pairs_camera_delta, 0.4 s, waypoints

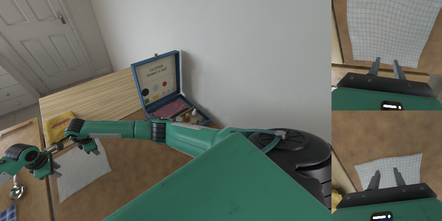R -386 216 708, -1 66 75, 57 62 -54, 39. L -540 302 639, 0 66 75, 56 62 -55, 38. Base. Head -31 49. Camera 1518, 0 -66 -75

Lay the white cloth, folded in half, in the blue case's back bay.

R: position x=-2 y=+30 z=+30 rotation rx=+0.0 ry=-0.2 rz=-0.3 | L: position x=+0 y=+31 z=+30 rotation rx=+0.0 ry=-0.3 rz=-0.4 | base forward=+0 left=+0 turn_left=+0.0
